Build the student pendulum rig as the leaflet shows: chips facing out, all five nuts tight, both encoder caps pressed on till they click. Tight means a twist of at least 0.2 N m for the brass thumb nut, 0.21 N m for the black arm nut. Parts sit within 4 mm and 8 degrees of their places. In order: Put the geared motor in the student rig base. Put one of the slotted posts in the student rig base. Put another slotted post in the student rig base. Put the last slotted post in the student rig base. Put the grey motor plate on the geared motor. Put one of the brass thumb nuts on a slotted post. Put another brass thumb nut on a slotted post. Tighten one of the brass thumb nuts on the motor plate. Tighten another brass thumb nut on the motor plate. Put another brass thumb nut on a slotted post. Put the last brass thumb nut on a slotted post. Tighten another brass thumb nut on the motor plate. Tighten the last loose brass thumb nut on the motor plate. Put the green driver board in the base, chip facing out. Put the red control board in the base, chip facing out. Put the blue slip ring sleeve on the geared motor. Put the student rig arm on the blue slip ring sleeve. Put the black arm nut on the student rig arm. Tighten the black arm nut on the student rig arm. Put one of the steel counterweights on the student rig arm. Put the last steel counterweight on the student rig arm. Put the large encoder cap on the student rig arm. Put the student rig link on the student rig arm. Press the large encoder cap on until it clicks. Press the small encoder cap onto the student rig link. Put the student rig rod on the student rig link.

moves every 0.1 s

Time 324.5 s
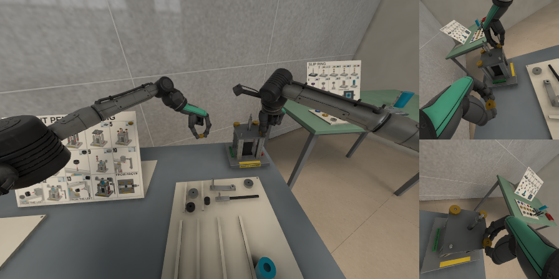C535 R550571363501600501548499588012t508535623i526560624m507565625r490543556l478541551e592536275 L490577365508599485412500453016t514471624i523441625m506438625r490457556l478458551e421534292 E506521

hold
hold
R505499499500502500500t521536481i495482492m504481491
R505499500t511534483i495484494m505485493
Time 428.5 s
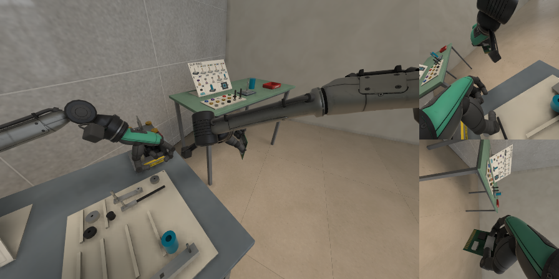C535 R526570345570570514494486599016t517525607i517567608m506544567r490542560l479540555e567507277 L459577323511598485417501444025t517481607i517426607m507456574r490460566l479461560e380538258 E506521

B489500560
B490500548
B493500533
B497500518
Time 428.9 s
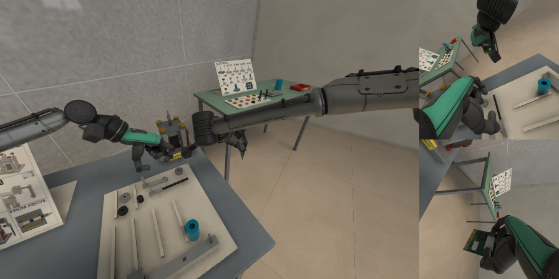C535 R527570345570570514494486599016t517525607i517567608m506544567r490542560l479540555e566507278 L459577323511598486417501444025t517481607i517426607m507456574r490460566l479461560e379538256 E506521

B500502511
B503505518
B506508533
B508512547
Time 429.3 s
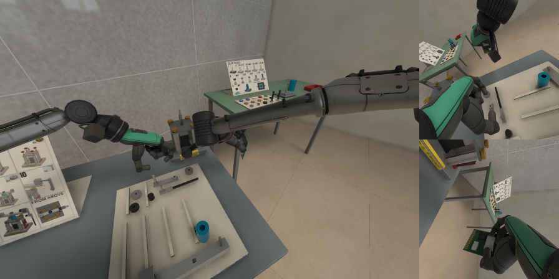C535 R526570345570570514494486599016t517525607i517567608m506544567r490542560l479540555e567507276 L459577323510598485417500444025t517481607i517426607m507456574r490460566l479461560e380538256 E506521

B509515558
B510517567
B511517571
B511517570
